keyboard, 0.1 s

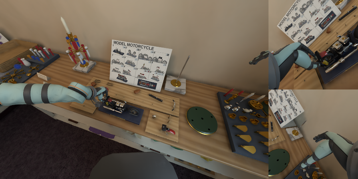R 444 213 253, 0 100 0, -3 0 100, 81, tips 13 -10 103, 18 89 104, 3 90 105. L -171 478 316, 5 100 1, -31 3 -95, 12, tips 13 -22 104, 13 -57 105, 6 -36 60. Base. Head -2 44. Camera 1362, 0 78 62, 100 0 0

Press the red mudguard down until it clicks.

L> r6
